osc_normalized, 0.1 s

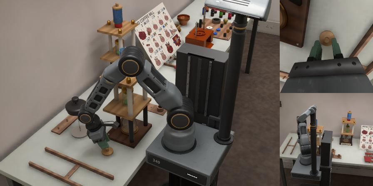R 201 -312 890, -18 29 -94, 85 52 0, 32. Base. Camera 1143 478 2006, -70 -44 -57, -51 86 -3

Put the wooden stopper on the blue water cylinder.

[-0.008, 0.010, -0.030, 0.001, 0.000, 0.016, 0.33, 0.000, 0.000, 0.000]
